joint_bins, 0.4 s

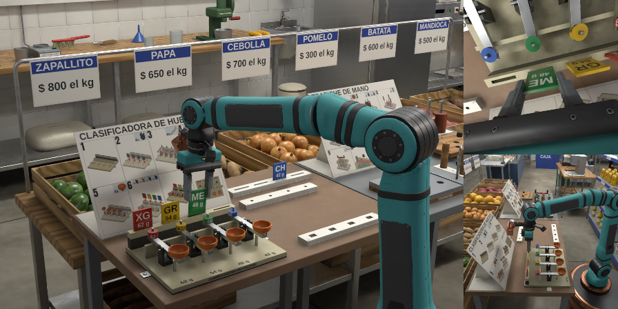R joints -24 1 98 4 80 16, 611 260 120, 0 7 -100, -13 99 7, 51. Camera -842 872 767, 85 -42 -32, -44 -90 0

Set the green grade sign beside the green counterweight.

128 129 128 128 128 128 95
